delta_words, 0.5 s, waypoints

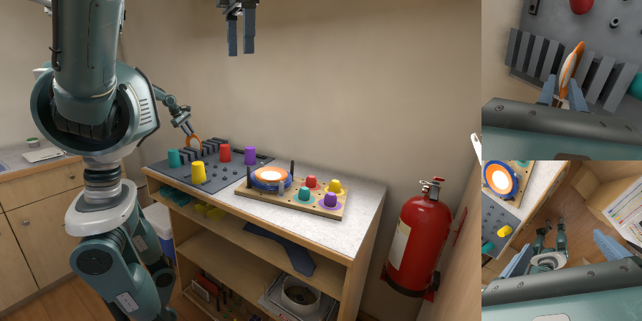R -1 -34 563, 0 100 0, 29 0 -96, 110. L -295 351 1321, 43 89 16, -49 37 -79, 24. Base. Camera 1341, -1 37 93, 100 2 0

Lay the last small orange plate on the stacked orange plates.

R right 0 L down 1 close 22
